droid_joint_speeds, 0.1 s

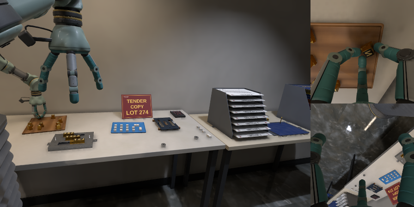R joints 120 36 -82 100 -114 140 108, 420 -165 411, 0 0 -100, 0 100 0, 142, tips 0 -82 147, 71 41 147, -71 41 147. L joints 32 102 -75 78 -83 61 71, 205 720 32, 0 0 -100, -47 88 0, 22, tips 0 34 147, 10 -6 147, -10 -6 147. Torso joints 410. Base. Camera 415 -653 519, 42 86 -29, 90 -43 6

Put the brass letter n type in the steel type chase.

[0.00, 0.00, 0.00, 0.00, 0.00, 0.00, 0.00, 0.00, 0.000, 0.000, 0.000, 0.000, 0.000, 0.000, 0.000, 0.000, 0.000, 0.00, 0.00, 0.00, 0.00, 0.00, 0.00, 0.00, 0.95, 0.000, -0.157, 0.002, -0.079, 0.043, -0.032, 0.075, 0.041, -0.042, 0.000, 0.000, 0.000, 0.00]
